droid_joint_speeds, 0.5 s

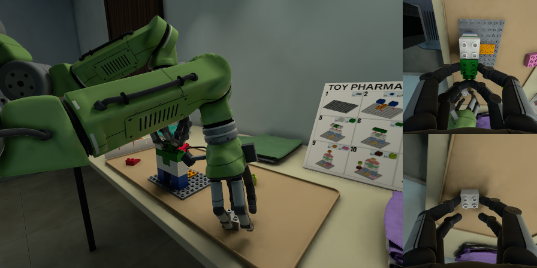R joints 1 -16 10 110 128 119 109, 383 -255 791, 11 -21 -97, 88 47 0, 33, tips 19 -24 147, 18 25 147, -18 25 147, -18 -24 147. L joints -35 -17 48 84 62 -142 -84, 382 -43 893, 1 -14 -99, 100 6 0, 24, tips 18 18 145, 18 -22 146, -18 -5 145, -18 4 146. Torso joints 747. Base. Camera 118 -455 1031, 63 74 -24, 75 -66 -3

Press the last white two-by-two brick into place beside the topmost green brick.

[0.00, 0.00, 0.00, 0.00, 0.00, 0.00, 0.00, 0.77, 0.000, 0.001, -0.002, 0.000, 0.000, -0.002, 0.000, -0.017, 0.000, 0.000, 0.018, 0.000, 0.00, 0.01, -0.01, -0.01, -0.01, 0.01, 0.00, 0.92, 0.000, 0.000, 0.000, 0.000, 0.000, 0.000, 0.000, 0.000, 0.000, 0.000, 0.000, 0.000, 0.000, 0.000, 0.000, 0.000]
